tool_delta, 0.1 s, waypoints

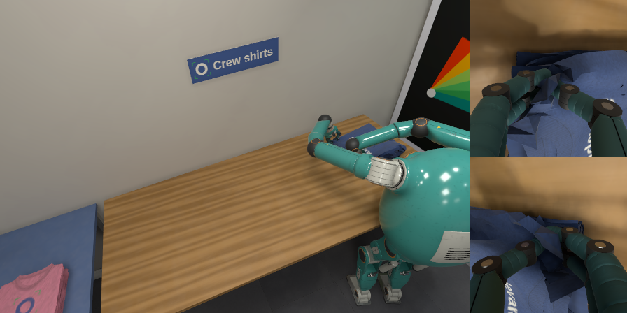R 606 1117 1067, 44 87 21, -83 48 -28, 0, tips 0 -10 142, 12 3 145, -12 3 143. L 524 1115 1301, 44 87 21, 83 -48 27, 0, tips 0 7 143, 12 -5 146, -12 -8 143. Base. Camera 1185, -8 67 74, 99 11 0

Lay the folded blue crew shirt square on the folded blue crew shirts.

R500505498494502499536t500481503i500525501m500525504 L500496497506498499536t500521503i500478500m500481503 B500500500
